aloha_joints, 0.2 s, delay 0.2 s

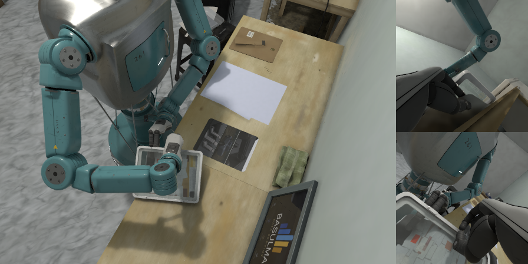R joints 41 47 -35 101 108 -89 -77, 390 -188 79, -12 27 -96, -37 88 29, 0, tips 17 36 106, 19 54 108, 7 45 62. L joints 42 2 -104 78 75 47 -43, 321 -234 32, 43 -83 -36, -16 32 -93, 0, tips 15 -38 125, 17 -51 125, 6 -45 63. Torso joints 235. Camera 683 -482 942, -27 40 -88, 83 56 -1
[0.730, 0.035, -1.808, 1.355, 1.307, 0.822, -0.743, 0.00, 0.015, -0.038, 0.125, 0.017, -0.051, 0.125, 0.006, -0.045, 0.063, 0.715, 0.824, -0.604, 1.760, 1.885, -1.549, -1.347, 0.00, 0.017, 0.036, 0.106, 0.019, 0.054, 0.108, 0.007, 0.045, 0.062, 0.235]

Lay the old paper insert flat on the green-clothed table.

[0.730, 0.035, -1.807, 1.356, 1.307, 0.822, -0.743, 0.00, 0.017, -0.059, 0.118, 0.020, -0.032, 0.117, 0.006, -0.045, 0.063, 0.744, 0.794, -0.617, 1.724, 1.874, -1.560, -1.345, 0.00, 0.018, 0.046, 0.100, 0.021, 0.045, 0.103, 0.007, 0.045, 0.062, 0.235]
